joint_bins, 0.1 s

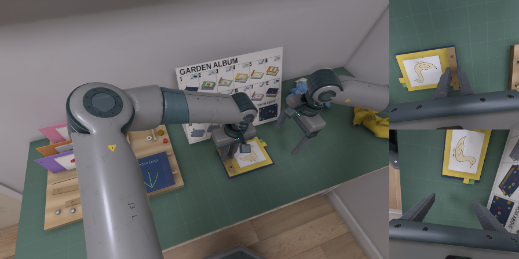R joints 78 55 -74 122 -93 98 -24, 511 -282 883, 0 0 -100, 100 0 0, 104. L joints 104 7 -113 101 101 -67 89, 526 -55 850, -1 0 -100, 0 100 0, 19. Torso joints 630. Base. Camera 232 176 1522, 54 -19 -82, -32 -95 1

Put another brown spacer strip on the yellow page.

128 128 128 128 128 128 128 207 128 128 128 128 128 128 128 0 128 128 128 128
